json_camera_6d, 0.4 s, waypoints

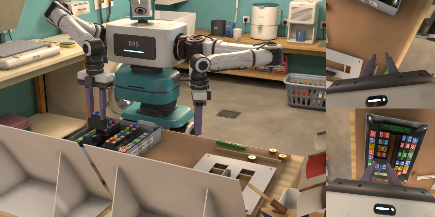R -247 25 1705, 0 94 34, 89 15 -43, 41. L 132 80 1726, 0 94 34, 0 -34 94, 34. Base. Camera 749, -1 -94 -34
{"right": {"position": [-0.247, 0.025, 1.705], "rotation": [0.461, -0.302, 0.834, 0.887, 0.155, -0.434], "gripper": 0.041}, "left": {"position": [0.132, 0.080, 1.726], "rotation": [-1.000, -0.001, -0.001, -0.001, -0.343, 0.939], "gripper": 0.034}, "base": [0.000, 0.000, 0.000]}

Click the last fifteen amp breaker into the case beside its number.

{"right": {"position": [-0.248, 0.025, 1.704], "rotation": [0.461, -0.302, 0.834, 0.887, 0.155, -0.434], "gripper": 0.031}, "left": {"position": [0.238, 0.109, 1.739], "rotation": [-0.892, -0.153, 0.426, 0.453, -0.308, 0.837], "gripper": 0.034}, "base": [0.000, 0.000, 0.000]}
